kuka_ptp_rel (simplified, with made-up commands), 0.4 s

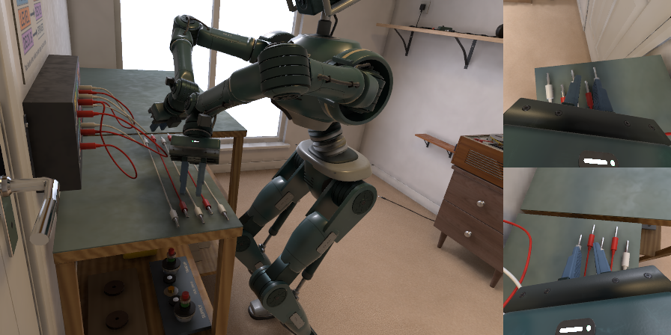R joints 103 22 -120 107 -106 103 -26, 451 -204 64, 25 -66 -71, -94 -35 0, 23. L joints 103 26 -121 109 -109 102 -29, 455 227 63, 26 66 -71, 93 -37 0, 23. Torso joints 317. Base. Camera 647 913 448, -40 -82 -41, -91 39 11

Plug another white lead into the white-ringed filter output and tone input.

R: PTP_REL {A1 -2.07, A2 -2.97, A3 0.79, A4 -12.34, A5 3.04, A6 0.97, A7 -2.06}
L: PTP_REL {A1 -2.09, A2 -3.32, A3 1.03, A4 -12.35, A5 3.17, A6 0.67, A7 -2.19}
